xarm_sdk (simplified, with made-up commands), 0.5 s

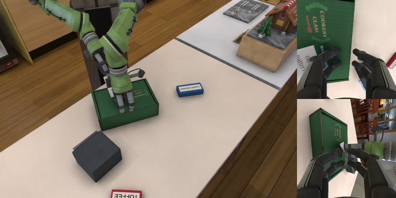R 450 -6 972, 80 33 -49, 51 4 86, 9, tips 19 -15 144, 18 10 144, -18 10 144, -18 -15 145. L 575 11 913, 17 1 -99, 98 9 17, 29, tips 18 23 146, 18 -22 146, -18 -21 147, -18 23 147. Base. Camera 1140 -45 1570, -65 17 -74, 26 96 -1
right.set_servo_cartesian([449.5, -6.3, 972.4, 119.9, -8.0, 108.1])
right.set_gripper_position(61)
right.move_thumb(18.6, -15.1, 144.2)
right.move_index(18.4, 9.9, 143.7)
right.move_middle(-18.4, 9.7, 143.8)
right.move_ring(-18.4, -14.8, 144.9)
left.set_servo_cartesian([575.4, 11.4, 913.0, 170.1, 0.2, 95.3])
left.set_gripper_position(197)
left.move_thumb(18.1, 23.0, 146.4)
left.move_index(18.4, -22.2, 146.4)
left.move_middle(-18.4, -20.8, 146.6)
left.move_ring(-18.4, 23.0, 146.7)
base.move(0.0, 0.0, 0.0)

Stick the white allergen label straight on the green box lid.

right.set_servo_cartesian([415.5, -38.8, 992.7, 112.2, -1.2, 97.2])
right.set_gripper_position(60)
right.move_thumb(18.5, -14.7, 145.1)
right.move_index(18.4, 9.9, 144.7)
right.move_middle(-18.4, 9.7, 144.8)
right.move_ring(-18.4, -14.4, 145.9)
left.set_servo_cartesian([572.7, 11.4, 921.3, 170.8, 0.0, 95.4])
left.set_gripper_position(220)
left.move_thumb(18.1, 23.1, 146.4)
left.move_index(18.4, -25.9, 148.5)
left.move_middle(-18.4, -25.9, 147.6)
left.move_ring(-18.4, 23.3, 146.8)
